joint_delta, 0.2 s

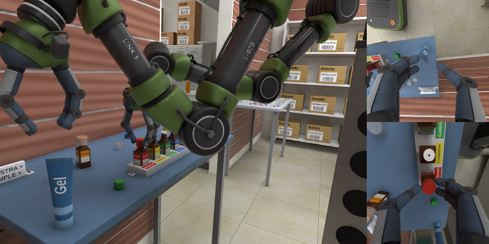R joints -65 39 69 -26 -82 -135, 394 345 885, -6 -2 -100, -95 -29 6, 27, tips 0 -22 145, 12 22 146, -12 22 146. L joints 62 20 124 -17 -111 -163, 265 628 998, 0 -7 -100, 1 100 -7, 34, tips 0 26 146, 12 -25 147, -12 -25 147. Torso joints 568. Base. Camera -155 765 1091, 66 -72 -22, -73 -68 4

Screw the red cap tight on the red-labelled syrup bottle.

R522472548658576215501t500500501i500499501m500498500 L500500500500500500501t500500500i500500500m500500500 B500500500
